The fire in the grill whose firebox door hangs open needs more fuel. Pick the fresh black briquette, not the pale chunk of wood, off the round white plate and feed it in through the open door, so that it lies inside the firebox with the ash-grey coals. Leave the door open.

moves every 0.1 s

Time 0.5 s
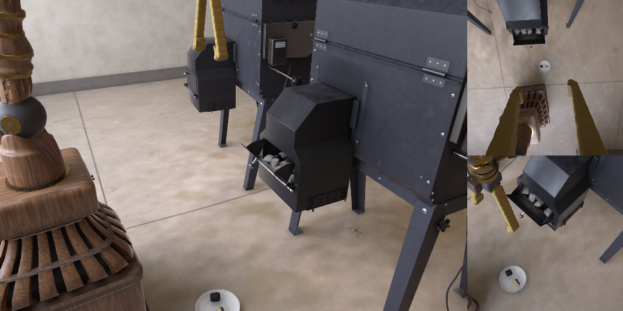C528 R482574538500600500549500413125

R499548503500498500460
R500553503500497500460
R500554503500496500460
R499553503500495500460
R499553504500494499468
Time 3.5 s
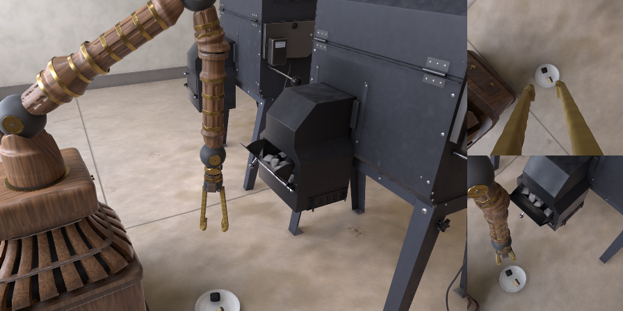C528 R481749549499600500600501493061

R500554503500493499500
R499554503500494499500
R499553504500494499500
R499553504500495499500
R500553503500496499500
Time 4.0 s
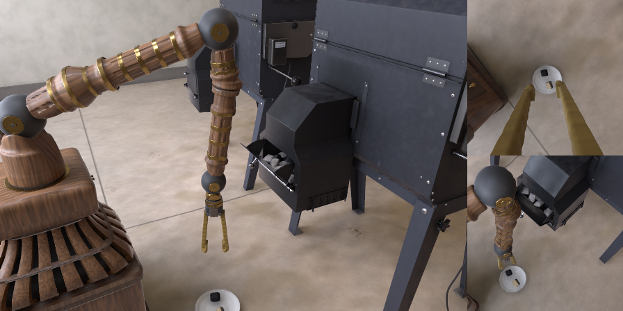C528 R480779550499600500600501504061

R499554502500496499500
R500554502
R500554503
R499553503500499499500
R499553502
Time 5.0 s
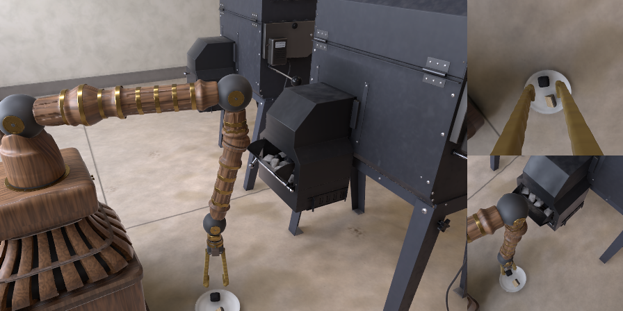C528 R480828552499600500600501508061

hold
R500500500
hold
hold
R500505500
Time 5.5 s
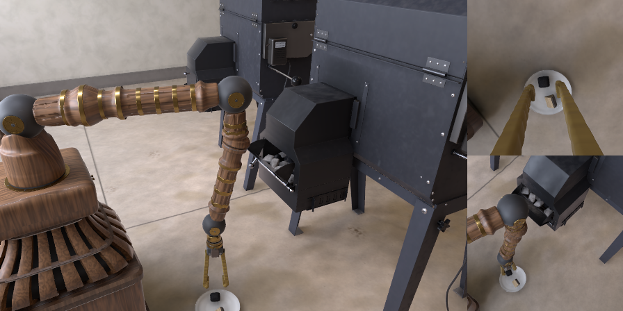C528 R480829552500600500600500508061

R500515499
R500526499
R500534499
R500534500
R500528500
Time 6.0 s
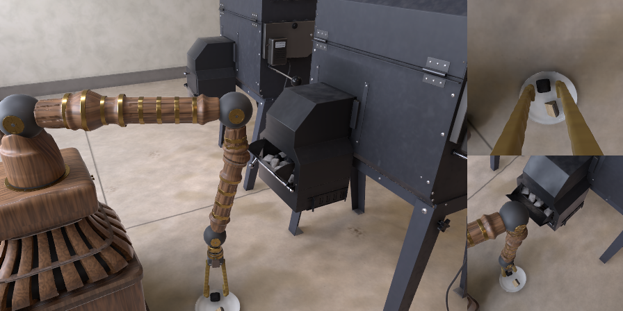C528 R480844552500600500600501508061

R500521500
R499516500
R500509500
hold
hold
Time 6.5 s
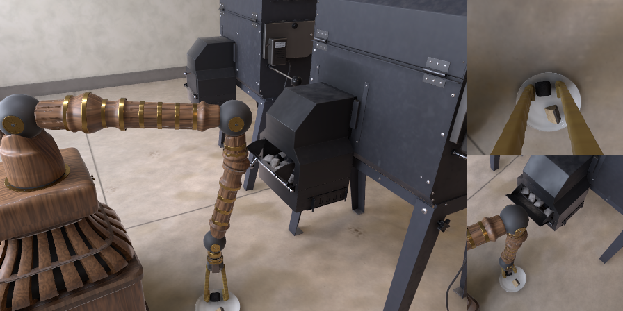C528 R480850552500600500600500508061

R500499500501500500460
R500500500500500500460
R500500500500500500460
hold
R501499500500500500460
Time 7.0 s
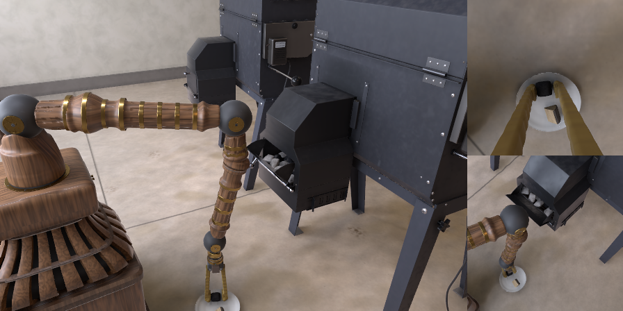C528 R480850552500600500600500508047

R500500500500500500460
R500500500500500500460
R500500500500500500490
R500500500500500500490
R500494500500500500490
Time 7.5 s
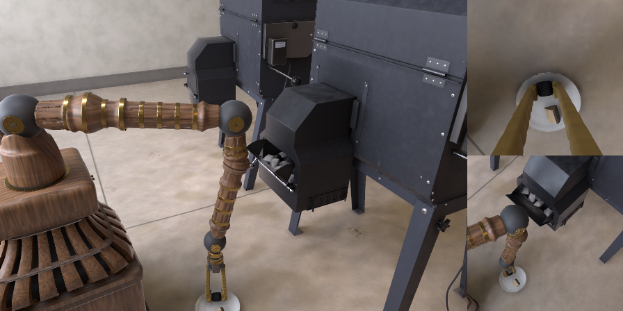C528 R480850552500600500600500508044

R500485500
R500472500
R500459500
R501451501500501500500
R501447501500503500500
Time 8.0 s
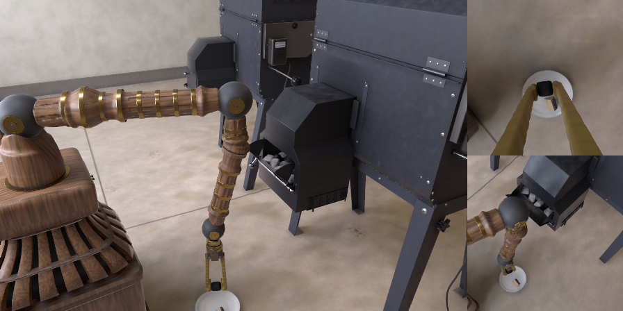C528 R480830552501600500600499507044

R501446502500505500500
R502445503500507500500
R502446504500508500500
R503446505501510499500
R503446506501512499500
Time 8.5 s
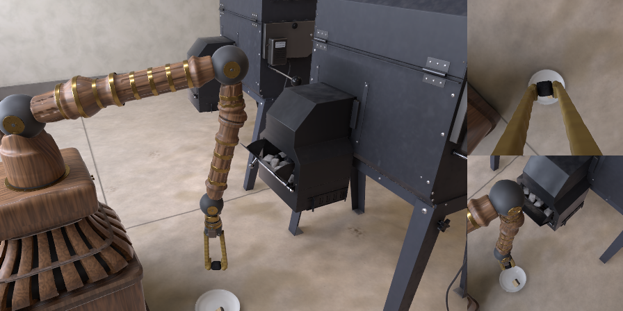C528 R481801554504600501600496491044

R504446507501513498500
R504447507501513498500
R504447508502514497500
R505447509503515497500
R506447510503515496500
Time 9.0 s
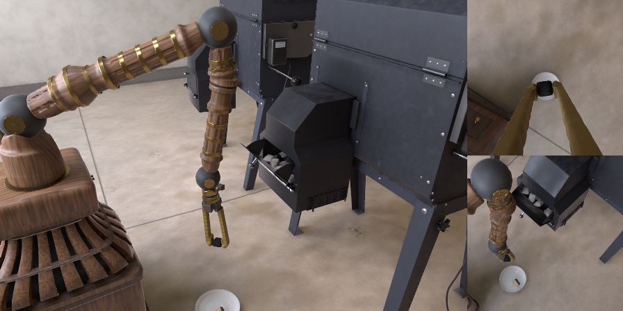C528 R483775558510600502594492468044

R506447511503515496500
R506447511504515495500
R506447512505516494500
R507447513506516494500
R507448513507515494500
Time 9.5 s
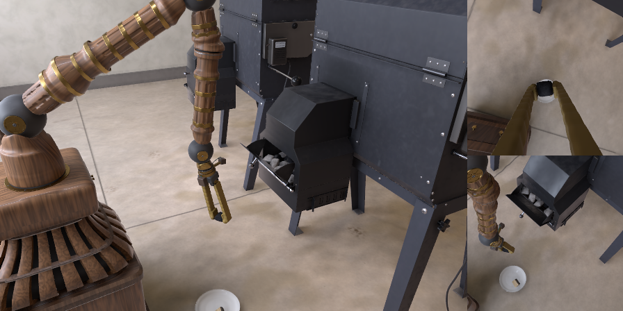C528 R487746564521598505580486441044

R507449512508514493500
R506449511509514492500
R507449511510514491500
R507450512510512491500
R507450512511511490500
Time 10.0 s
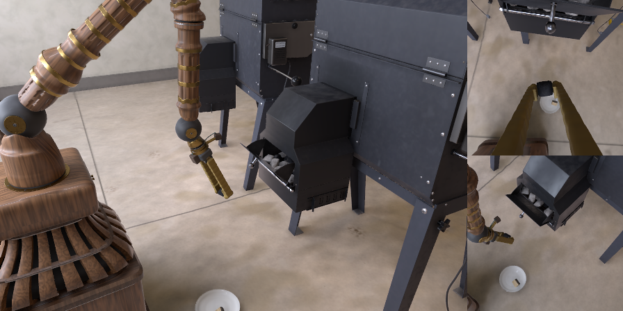C528 R491716571539591514558487419044

R507449512512510490500
R507448513512509489500
R508448513512508489500
R510448514512507488500
R515450516512505488500
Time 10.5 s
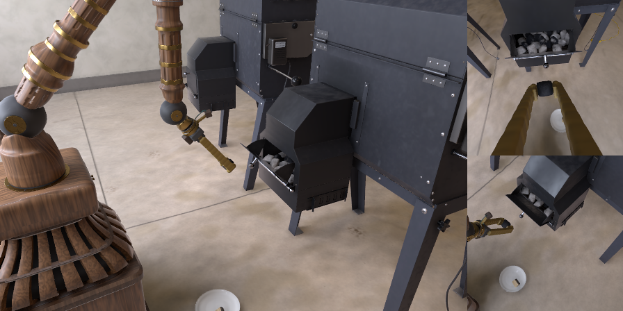C528 R495688578559577524542496409044

R521453519511503487500
R528458522509501487500
R533463524507500488500
R536470523505499490500
R536479522504499493500
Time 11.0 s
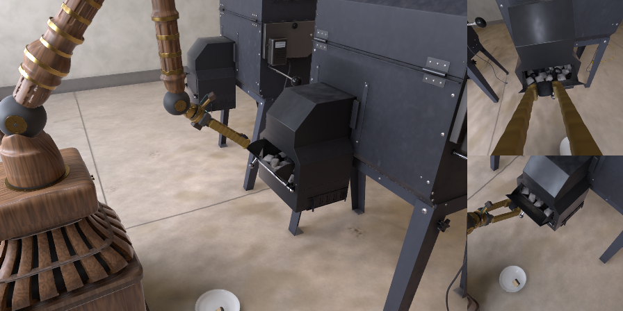C528 R510669589572562532541500409044

R530487518503500495500
R521493513
R511496507
R504498502
hold
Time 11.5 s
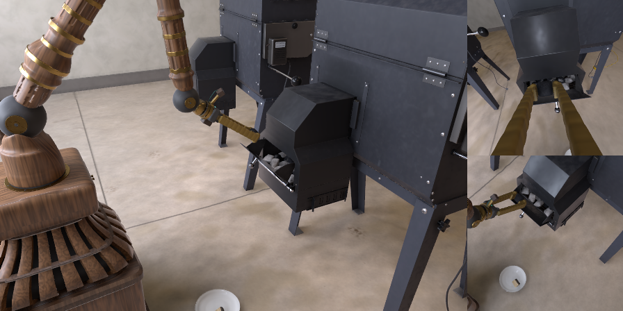C528 R520665595575557533541500409044

hold
R501501500
R504508503
R508517507
R515528512
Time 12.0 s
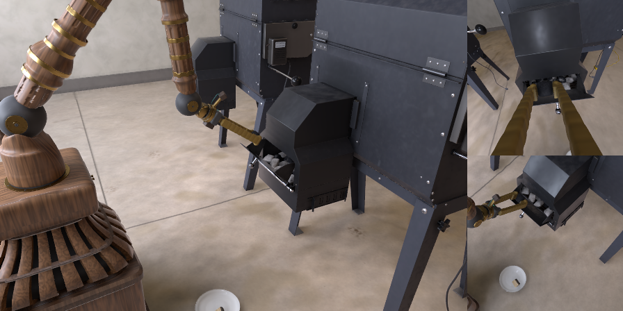C528 R522670597575558533541500409044

R521536516500499499500
R527539518
R530537518501500498500
R532531517502500497500
R531525515502500496500
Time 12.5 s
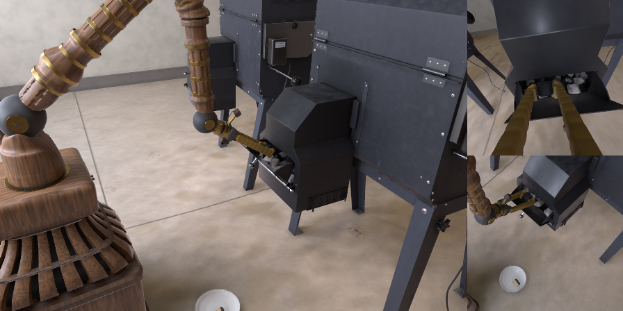C528 R538689606576555535541500409044

R529519513502500496500
R526515512502500496500
R522512511501500496500
R519510509501500497500
R516509508
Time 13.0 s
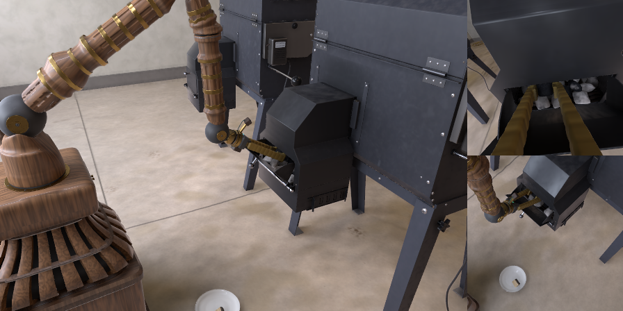C528 R551697611579549536541500409044

R514507507501500499500
R511507505
R509506504
R506503503
hold
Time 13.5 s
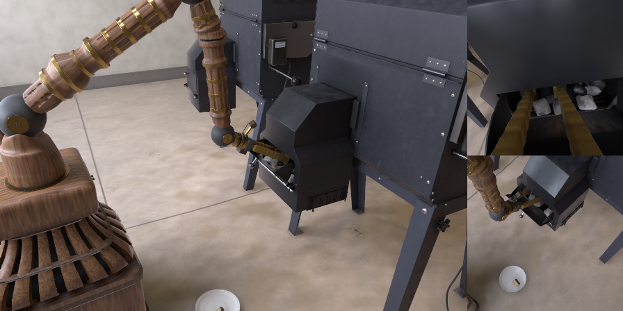C528 R556700614580549536541500409044

hold
hold
R500499500500500500516
hold
hold
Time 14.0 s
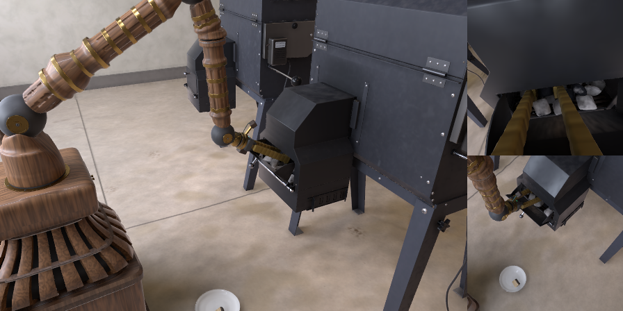C528 R556700614579549536541500409046

hold
hold
hold
R496498498
R490494495
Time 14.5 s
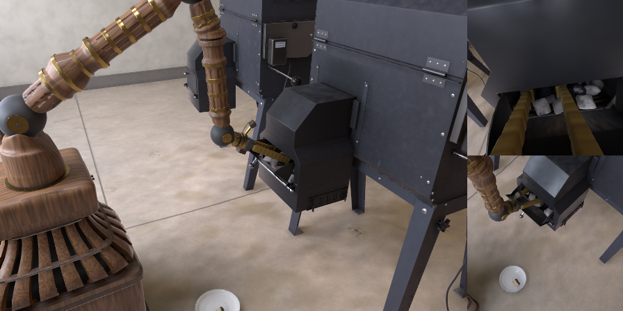C528 R555699614580549536541500409060

R482489491499500501500
R474485488498500503500
R467482485498500505500
R463477483497500507500
R461473482496500507500
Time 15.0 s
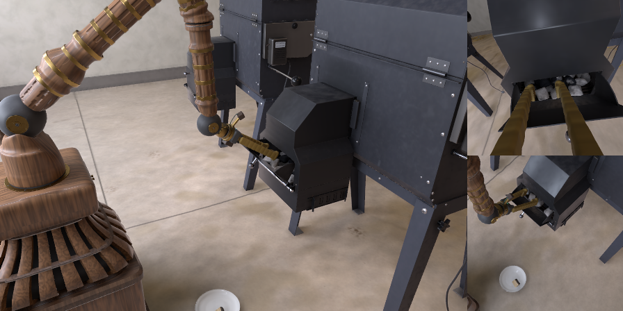C528 R538689606576556534541500409060

R462468482497500506500
R465465483498500504500
R468462485
R472462487
R476464488500500501500
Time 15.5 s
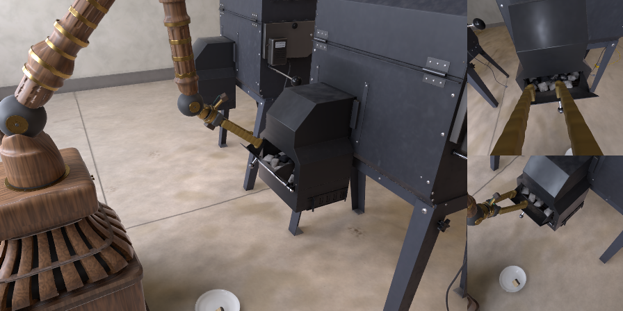C528 R520670598573560533541500409060

R481470491
R487479494
R494488497
R498495499
hold
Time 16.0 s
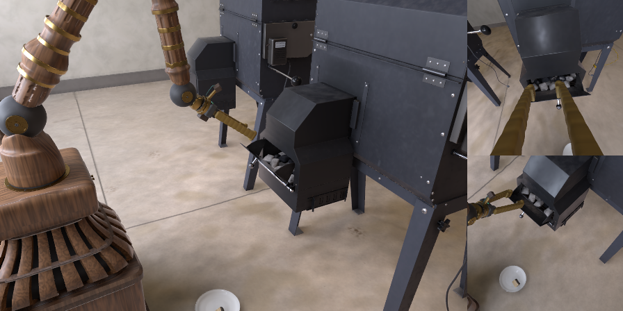C528 R516662596573560533541500409060

hold
hold
hold
hold
hold
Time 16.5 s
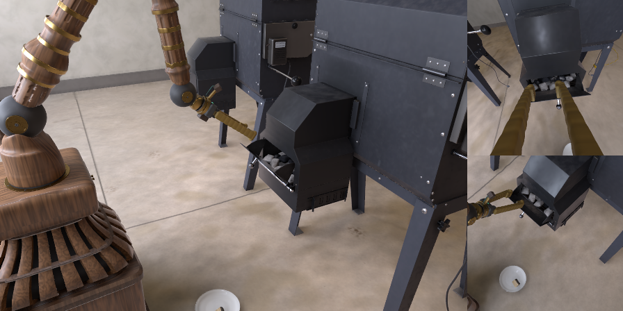C528 R516663596573560533541500409060

hold
hold
hold
hold
hold
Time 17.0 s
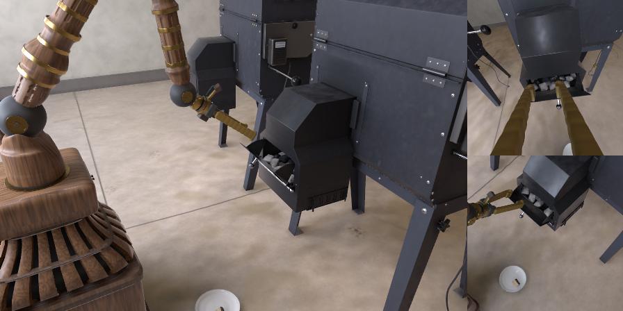C528 R516663596573560533541500409060

hold
hold
hold
hold
hold
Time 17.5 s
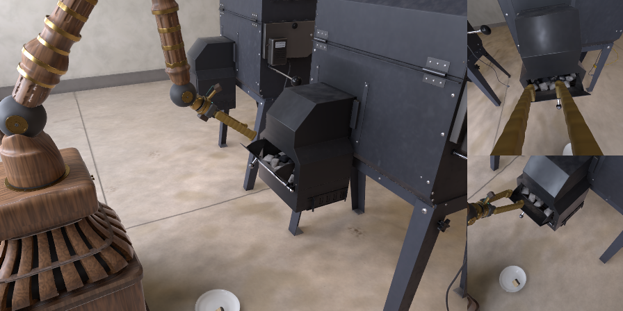C528 R516663596573560533541500409060

done
